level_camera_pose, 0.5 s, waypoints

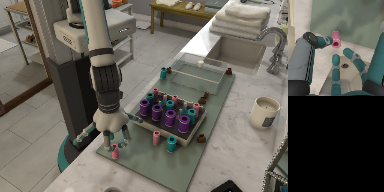R -97 579 489, 0 100 0, 42 0 -91, 33, tips 0 -24 147, 113 -37 129, 14 19 146, -14 20 146, -113 -36 129. Base. Camera 672, 0 62 78, 100 0 0
R476645372500600500542500409033t500500500i500500500m500500500r500500500l500500500 B500500500

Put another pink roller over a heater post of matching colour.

R476651372500600500547500412029t500504500m498498500r502498500l499500500
